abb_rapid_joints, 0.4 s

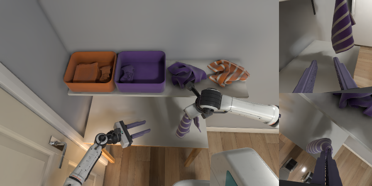R joints 127 5 -88 81 -70 96 48, 437 41 1123, 27 1 -96, 48 -87 13, 3. L joints 69 97 -86 115 -23 39 -87, 429 275 939, 46 -79 -41, -86 -50 0, 43. Torso joints 299. Base. Camera 61 202 1923, 51 11 -86, 6 -99 -8
T_ROB_R: MoveAbsJ [127.0,4.7,-88.4,80.9,-69.6,96.0,48.0], vmax, fine, tool0;
T_ROB_R: g_MoveTo 3.1;
T_ROB_L: MoveAbsJ [69.3,97.4,-86.5,115.0,-22.8,39.3,-87.0], vmax, fine, tool0;
T_ROB_L: g_MoveTo 43.4;
Set_torso [298.9];
Set_base [0.0,0.0,0.0];

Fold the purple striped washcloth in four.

T_ROB_R: MoveAbsJ [128.6,4.6,-90.5,80.3,-67.5,93.6,60.2], vmax, fine, tool0;
T_ROB_R: g_MoveTo 4.7;
T_ROB_L: MoveAbsJ [69.4,98.1,-87.6,115.7,-20.5,39.5,-89.8], vmax, fine, tool0;
Set_torso [298.0];
Set_base [0.1,0.0,0.0];
